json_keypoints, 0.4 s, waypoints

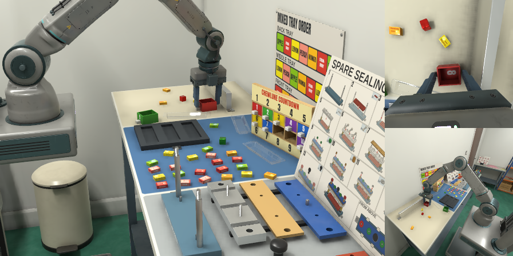R 606 116 28, -2 16 -99, 99 13 0, 65. Base. Camera 205 -1472 558, 20 91 -36, 97 -22 -3
{"arm": {"points": [609.0, 97.3, 146.2, 564.3, 110.6, 27.7, 648.6, 121.5, 27.6]}, "base": [0.0, 0.0, 0.000]}

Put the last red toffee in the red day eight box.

{"arm": {"points": [585.1, 139.6, 197.0, 556.1, 146.2, 77.3, 611.8, 157.8, 78.0]}, "base": [0.1, 0.0, 0.000]}
